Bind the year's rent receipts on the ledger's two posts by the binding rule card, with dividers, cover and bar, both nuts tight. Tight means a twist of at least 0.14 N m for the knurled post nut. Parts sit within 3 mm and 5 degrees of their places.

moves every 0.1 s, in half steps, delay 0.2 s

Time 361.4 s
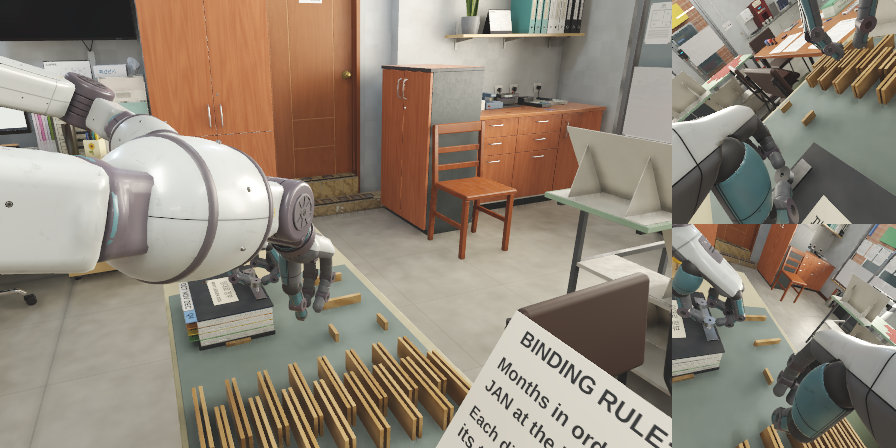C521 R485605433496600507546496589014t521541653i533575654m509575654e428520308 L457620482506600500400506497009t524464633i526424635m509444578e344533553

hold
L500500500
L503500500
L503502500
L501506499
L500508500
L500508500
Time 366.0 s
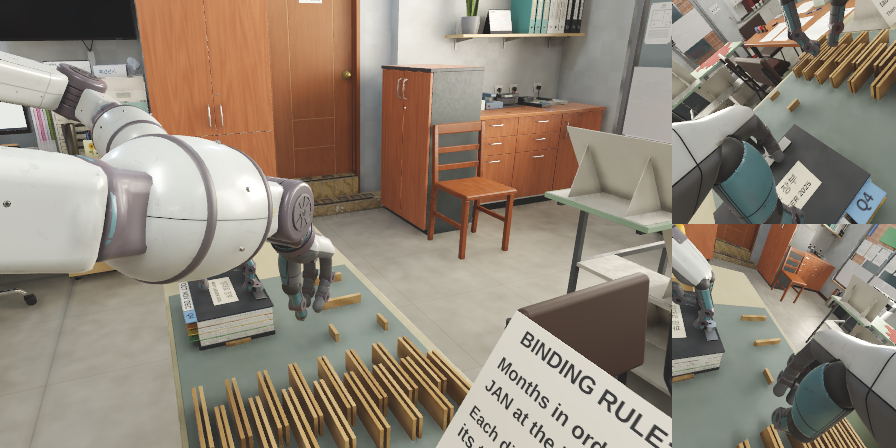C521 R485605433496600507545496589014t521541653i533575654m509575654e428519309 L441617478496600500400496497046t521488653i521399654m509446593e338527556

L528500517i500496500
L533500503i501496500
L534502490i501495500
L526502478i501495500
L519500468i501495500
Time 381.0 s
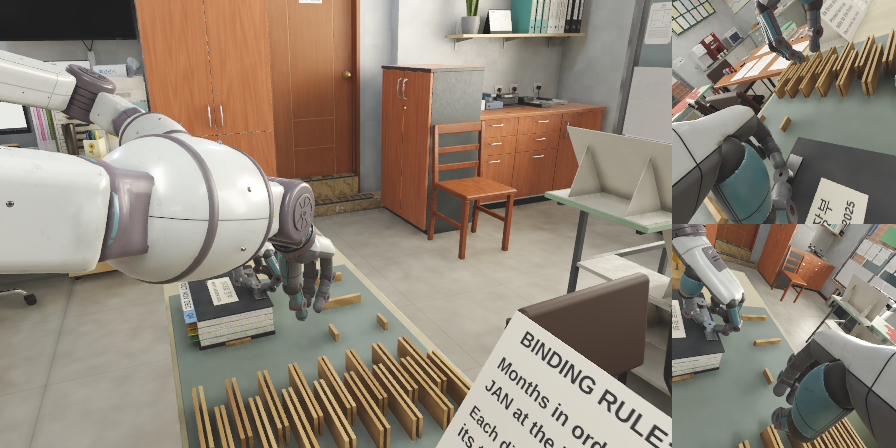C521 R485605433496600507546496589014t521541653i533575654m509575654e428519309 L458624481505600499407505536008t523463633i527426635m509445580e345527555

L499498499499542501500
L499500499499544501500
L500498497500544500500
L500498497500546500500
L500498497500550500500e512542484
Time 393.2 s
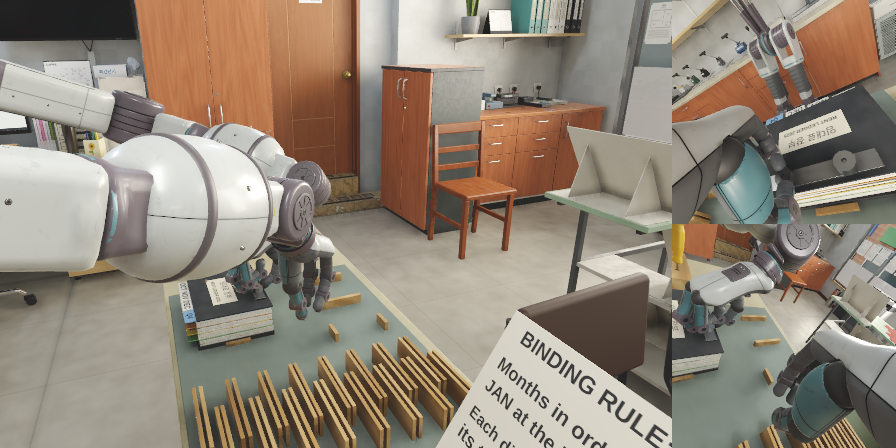C521 R485605433496600507546496589014t521541653i533575654m509575654e428519309 L456623478496600496578506562009t527464633i527427636m509444578e383540529

L499500499t498492497i501508496
L499502499501502501500t500501500i500501500
Li500499500
L499502499t500501500
L499502499500502500500t500501500i500499500
Lt500502500i500498500
Lt499505499i499494499m500500502
Lt498508501i499490499m500501507
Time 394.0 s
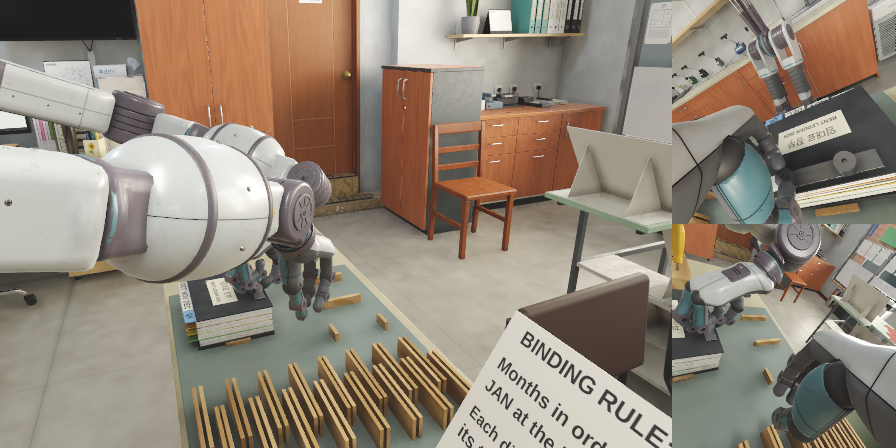C521 R485605433496600507546496589014t521541653i533575654m509575654e428519309 L456623478495600497579506562011t527466634i527425636m509444578e384540528

Lt497506500
Lt498501500m500500507
R499498499t500497500i500503500m500503500 L500496500t499499499i500497500m500500507
R491488492t500493500i500506500m500507500 L499476501t499503499i499494500m500501506
R484474482t500490500i500509500m500510500 L499454501t498507505i498491502m500501505
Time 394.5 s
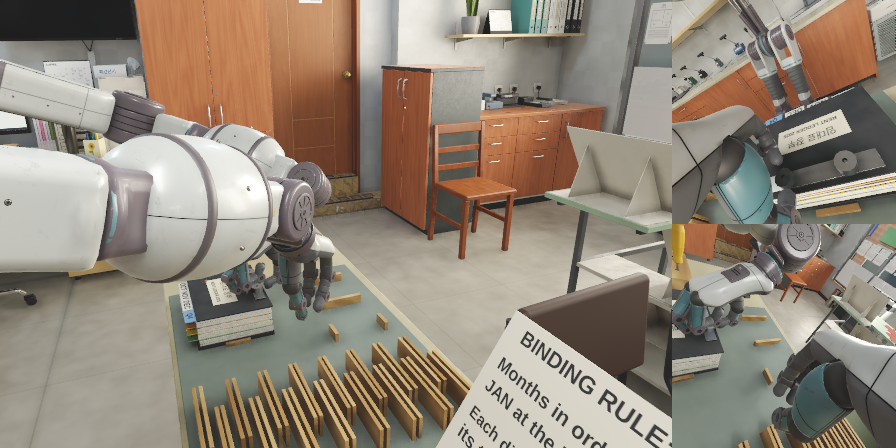C521 R485605433496600507546496589014t521541653i533575654m509575654e428519309 L456623478495600497579506561023t525474634i526415635m509445585e384541528

R478462474t500489500i500511500m500511500 L497444500500492500500t497510511i497490508
R472458471t500489500i500511500m500511500 L494450497500482500500t497510516i497490513
R469460471t500488500i500511500m500511500 L490462499500476500500t499508514i498495512m500500501
R471458473t500488500i500511500m500511500e491468459 L490470502501470501500t500503507i499498507
R472456471t500488500i500511500m500511500e490466461 L490476502500468500500t499501501i500498504
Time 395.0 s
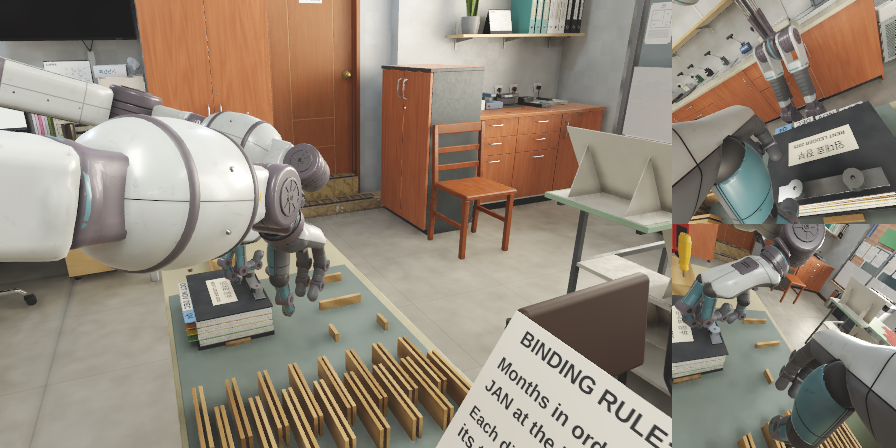C521 R481598429496600507546496589039t521529653i533588654m509588654e427515302 L455613478496600497575505566038t522483644i523402643m509446592e381537532

R471458473e489470462 L490478502500466500500
R475462474e489474465 L489478500500466500500t499501499i500498501
R478468477 L487478499500464500500t501499499
R488480486 L486480501500464500500t501499500e457480534
R496492496 L487480502500462500500t500499500e456476533
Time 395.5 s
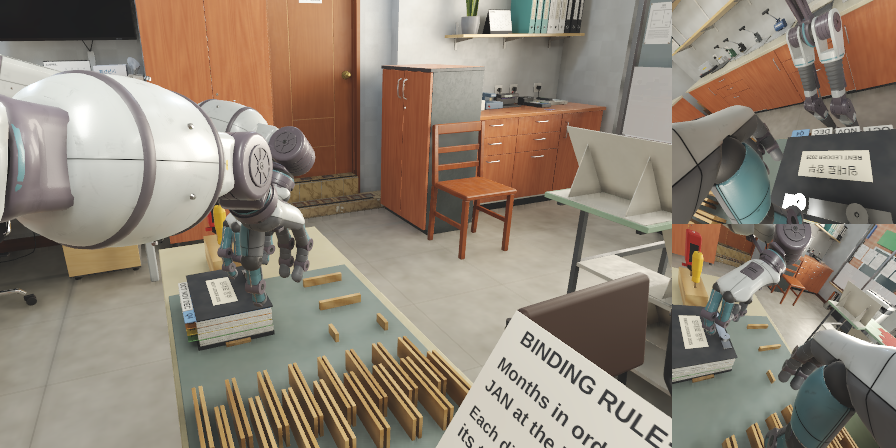C521 R473587422496600507546496589067t521514653i533602654m509602654e424507291 L453607478496600497554504584044t520486650i522398652m509446593e373534539

L489480500500462500500t498501501
L487482502500460500500
L486482501500460500500t499501500
L486480501501460499500
L486480501500460497500
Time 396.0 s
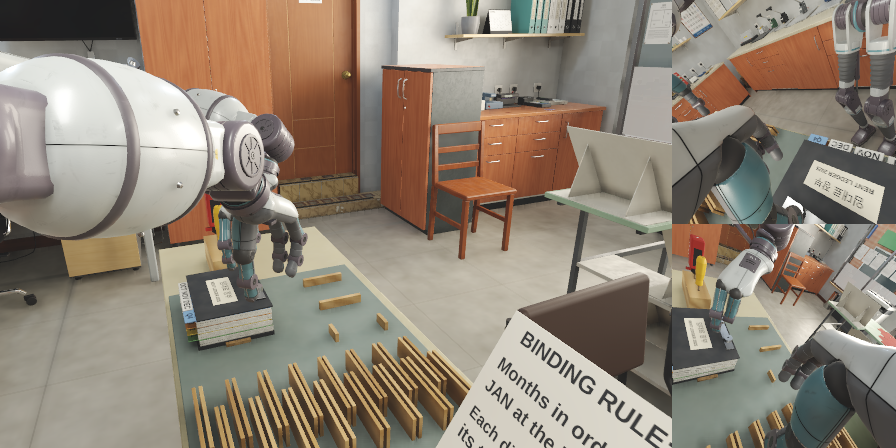C521 R472585420496600507545496589068t521514653i533602654m509602654e423506289 L450601478497600498522503597044t520486651i522398651m509446593e362529547

L486482501500460497500
L486482501500460500500
L486480501500460500500
L486482501501460499500
L486482501501460499500
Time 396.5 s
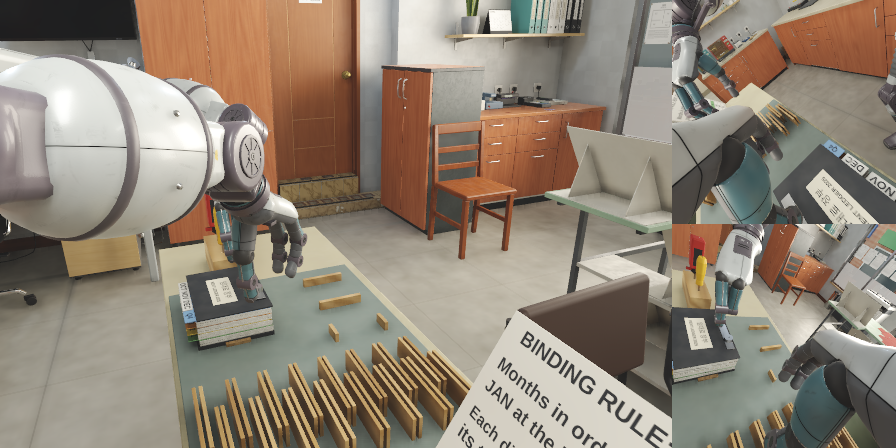C521 R472585420496600507545496589068t521514653i533602654m509602654e423506289 L446596478498600498487502599044t520486650i522398651m509446593e349523554

L484480499500460500500
L486480501500460500500
L487480499501460499500
L487482499501460499500
L486482501501460499500
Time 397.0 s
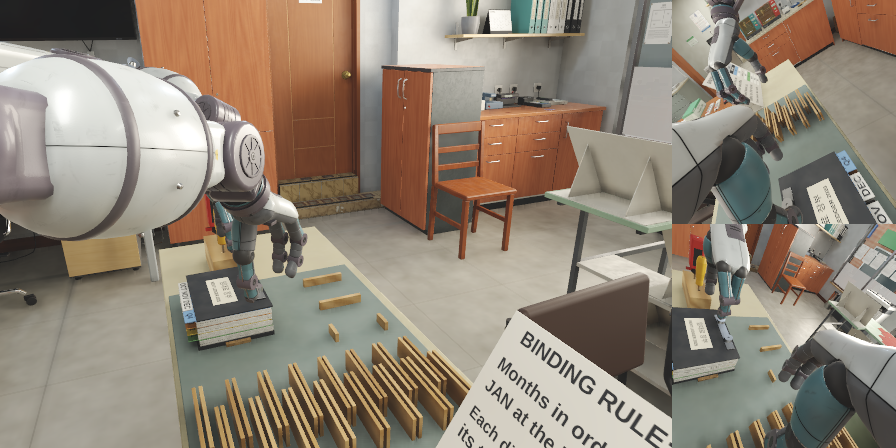C521 R472585420496600507545496589068t521514653i533602654m509602654e423506289 L443591478499600499452500588044t520486650i522398651m509446593e338516559

L487482499501462499500
L490482499501466499500
L492486500500474500500
R500500500 L496494502500486500500
hold
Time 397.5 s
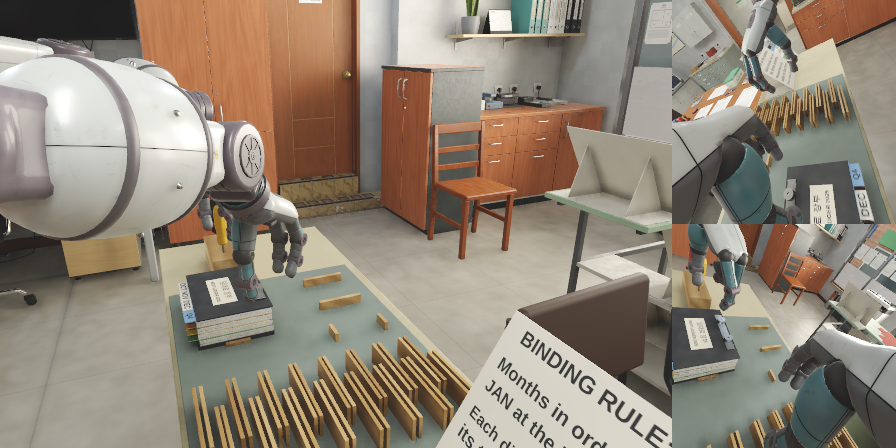C521 R472585420496600507545496589068t521514653i533602654m509602654e423506289 L440587478500600500425500567044t520486650i522398651m509446593e331511561

hold
L500500500
hold
hold
hold
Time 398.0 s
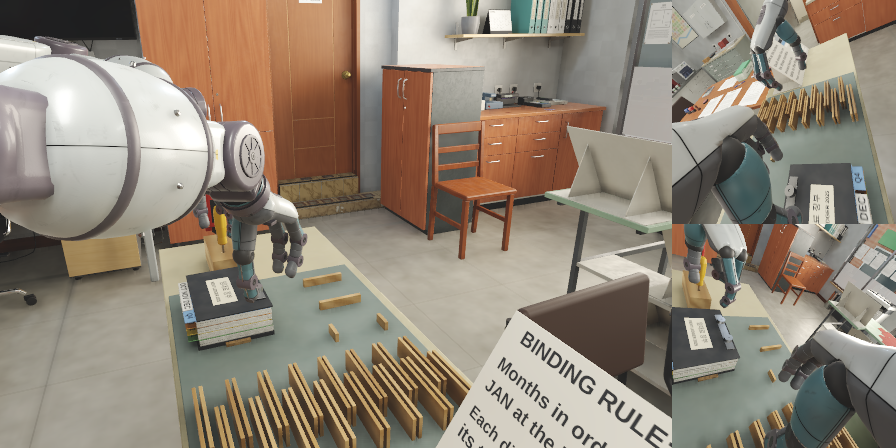C521 R472585420496600507545496589068t521514653i533602654m509602654e423506289 L439586478500600500421500562044t520486650i522398651m509446593e329510561

hold
hold
hold
hold
hold
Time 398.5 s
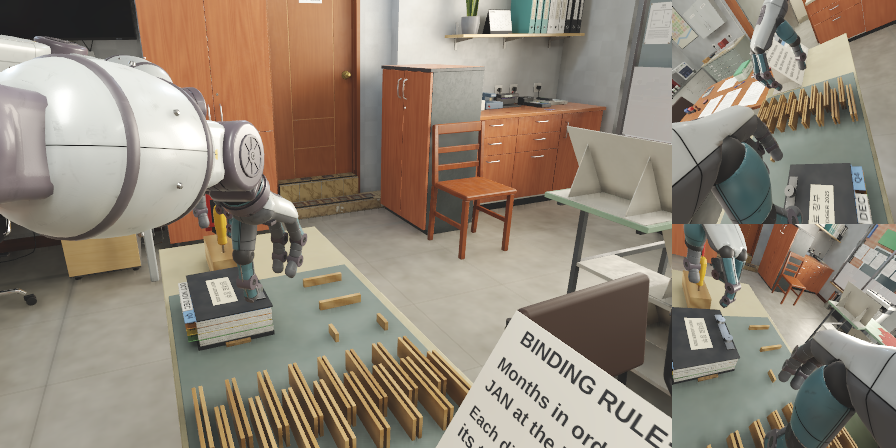C521 R472585420496600507545496589068t521514653i533602654m509602654e423506289 L439586478500600500421500562044t520486650i522398651m509446593e329510561

hold
hold
hold
hold
hold
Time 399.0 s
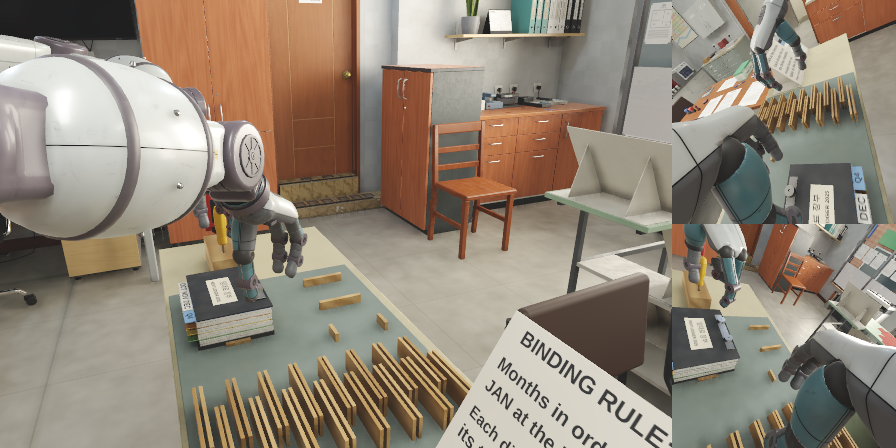C521 R472585420496600507545496589068t521514653i533602654m509602654e423506289 L439586478500600500421500562044t520486650i522398651m509446593e329510561

done
